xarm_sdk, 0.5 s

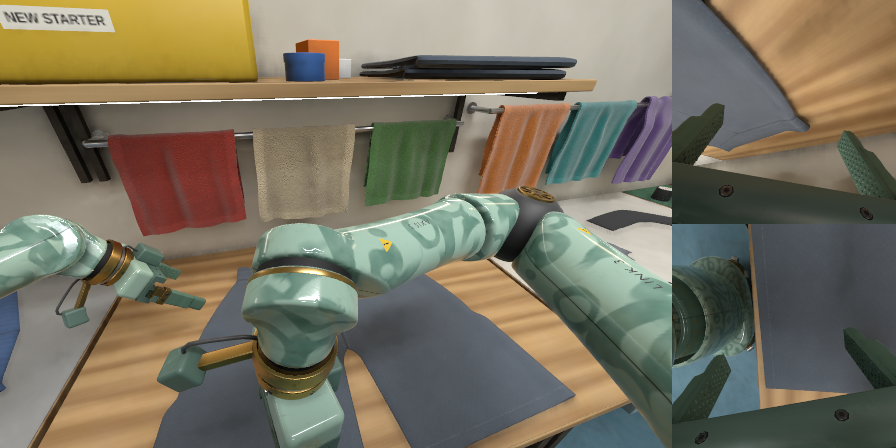R 384 -25 113, -2 18 -98, 99 11 0, 110. L 711 107 86, 27 -56 -79, 90 44 0, 110. Base. Head -21 30. Camera 244 -32 452, 81 -31 -50, -36 -93 0
right.set_servo_cartesian([384.5, -25.3, 113.2, 179.8, -10.3, 96.6])
right.set_gripper_position(850)
left.set_servo_cartesian([710.8, 107.2, 85.6, -179.6, 38.0, 116.2])
left.set_gripper_position(850)
base.move(0.0, 0.0, 0.0)
head.move(-21.0, 30.0)

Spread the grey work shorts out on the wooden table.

right.set_servo_cartesian([384.6, -25.9, 113.3, 179.9, -10.3, 96.6])
left.set_servo_cartesian([711.0, 106.8, 85.5, -179.7, 38.0, 116.2])
base.move(35.7, 50.1, -7.8)
